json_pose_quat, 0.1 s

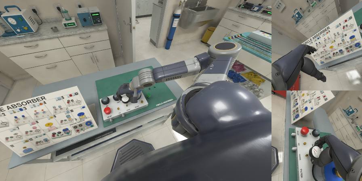R 383 -128 127, 0 0 -100, 72 69 0, 43, tips 15 18 124, 24 75 125, 6 76 125, -10 43 56, -22 42 51. L 319 370 309, 0 0 -100, -100 0 0, 96, tips 15 12 123, 21 -106 124, 4 -106 125, -13 -107 122, -28 -104 102. Base. Head -30 54. Camera 95 -36 626, 51 -30 -81, -50 -86 0
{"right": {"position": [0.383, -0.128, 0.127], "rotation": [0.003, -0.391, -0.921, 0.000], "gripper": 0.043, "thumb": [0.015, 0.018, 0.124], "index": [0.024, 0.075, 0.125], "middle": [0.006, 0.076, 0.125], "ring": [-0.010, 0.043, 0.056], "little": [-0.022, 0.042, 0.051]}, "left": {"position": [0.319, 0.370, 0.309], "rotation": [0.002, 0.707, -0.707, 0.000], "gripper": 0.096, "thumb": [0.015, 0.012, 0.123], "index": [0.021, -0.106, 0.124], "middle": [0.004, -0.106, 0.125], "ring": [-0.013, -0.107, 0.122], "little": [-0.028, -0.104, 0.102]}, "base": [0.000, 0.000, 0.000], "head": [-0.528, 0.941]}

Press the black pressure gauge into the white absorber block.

{"right": {"position": [0.374, -0.129, 0.107], "rotation": [0.003, -0.434, -0.901, 0.000], "gripper": 0.028, "thumb": [0.017, 0.038, 0.120], "index": [0.023, 0.067, 0.124], "middle": [0.006, 0.065, 0.123], "ring": [-0.010, 0.044, 0.056]}, "left": {"rotation": [0.001, 0.707, -0.707, 0.000]}}
